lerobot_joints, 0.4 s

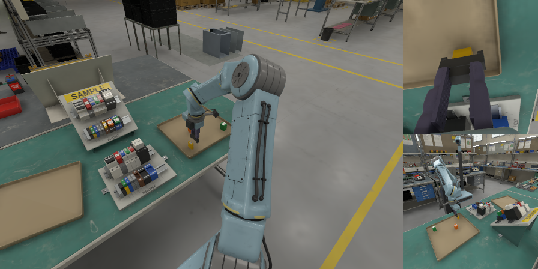R joints 56 42 39 98 -49 61 -109, 521 -263 84, 0 0 -100, -100 0 0, 21. Torso joints 518. Base. Camera 5 131 653, 58 -48 -66, -63 -77 0
{"j1.pos": 55.6, "j2.pos": 42.3, "j3.pos": 39.5, "j4.pos": 97.8, "j5.pos": -49.2, "j6.pos": 60.7, "j7.pos": -109.0, "grip.pos": 29, "t1.pos": 517.8, "forward.pos": 0.0, "left.pos": 0.0, "turn_left.pos": 0.0}

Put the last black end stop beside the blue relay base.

{"j1.pos": 50.4, "j2.pos": 35.6, "j3.pos": 42.7, "j4.pos": 108.7, "j5.pos": -46.8, "j6.pos": 56.3, "j7.pos": -96.2, "grip.pos": 15, "t1.pos": 518.3, "forward.pos": 0.0, "left.pos": 0.1, "turn_left.pos": 0.0}
